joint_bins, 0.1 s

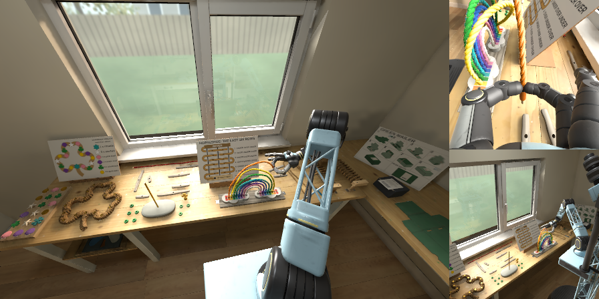R joints 35 58 -9 84 49 85 -68, 663 -279 130, 9 82 -57, 100 -5 8, 1, tips 0 -15 159, 30 104 172, 0 9 160, -30 103 172. Torso joints 504. Base. Camera 24 188 905, 75 -14 -65, -19 -98 0

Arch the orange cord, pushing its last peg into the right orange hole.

139 130 132 141 138 135 122 0 128 128 128 128 128 128 128 128 128 128 128 128 128 128 128 128
